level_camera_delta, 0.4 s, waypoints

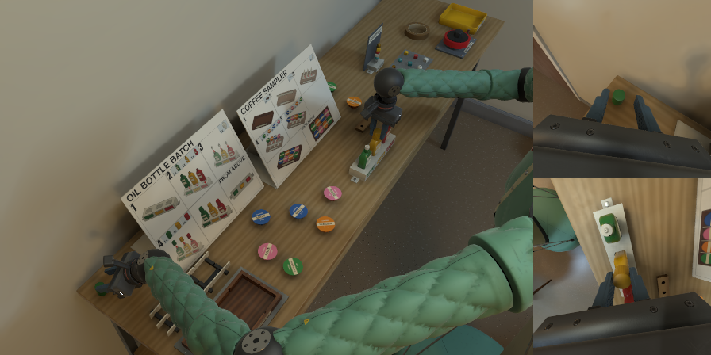R 354 1153 1192, 0 100 0, -80 0 60, 26. L -442 1200 680, -77 61 17, 22 0 98, 44. Base. Camera 1270, -1 75 66, 100 1 0

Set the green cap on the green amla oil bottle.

R500501500500491500474 L479540502500499500500 B500500500
